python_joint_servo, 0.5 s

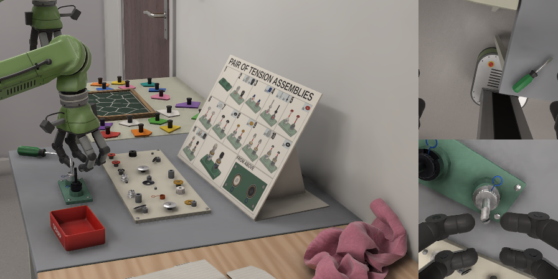R joints -13 -18 28 94 139 123 26, 411 -116 38, 8 4 -100, -57 82 -1, 20, tips 18 -18 130, 18 18 130, -18 18 131, -18 -18 131. L joints 0 -51 88 79 110 159 -148, 369 198 201, 0 0 -100, 20 -98 0, 126, tips 18 74 147, 18 -74 147, -18 -74 147, -18 74 147. Torso joints 802. Base. Camera 261 -1535 587, 28 90 -32, 96 -29 2
right.servo_j([-0.223, -0.311, 0.489, 1.640, 2.421, 2.148, 0.450])
right.gripper.move(0.020)
right.move_thumb(0.018, -0.018, 0.130)
right.move_index(0.018, 0.018, 0.130)
right.move_middle(-0.018, 0.018, 0.131)
right.move_ring(-0.018, -0.018, 0.131)
left.servo_j([0.000, -0.888, 1.535, 1.385, 1.926, 2.773, -2.581])
left.gripper.move(0.126)
left.move_thumb(0.018, 0.074, 0.147)
left.move_index(0.018, -0.074, 0.147)
left.move_middle(-0.018, -0.074, 0.147)
left.move_ring(-0.018, 0.074, 0.147)
torso.move(0.802)
base.move(0.000, 0.000, 0.000)

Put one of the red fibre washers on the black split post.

right.servo_j([-0.312, -0.097, 0.387, 1.514, 2.510, 1.955, 0.844])
left.servo_j([0.000, -0.889, 1.535, 1.387, 1.926, 2.773, -2.581])
